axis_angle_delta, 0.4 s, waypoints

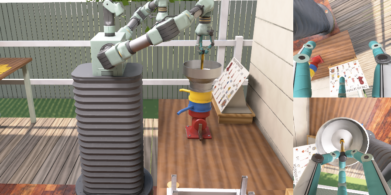R 548 -159 500, 0 0 -100, -96 27 0, 16, tips 0 -15 146, 15 9 146, -13 7 146. L 341 329 510, 0 0 -100, -13 99 0, 142, tips 0 82 147, 70 -40 147, -71 -41 147. Base. Camera 292 -1779 861, -3 93 -36, 100 3 -1

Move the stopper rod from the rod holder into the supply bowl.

right position: -0.1 0.1 -1.3; rotation: 0.94 -0.13 0.32 0.1; gripper: 0.1; thumb: 0.0 1.2 -0.6; index: -1.6 -0.9 -0.9; middle: 1.6 -0.8 -0.9
left position: -0.1 0.0 0.0; thumb: 0.0 0.0 0.0; index: 0.0 0.0 0.0; middle: 0.0 0.0 0.0
base: 0.0 0.0 0.0
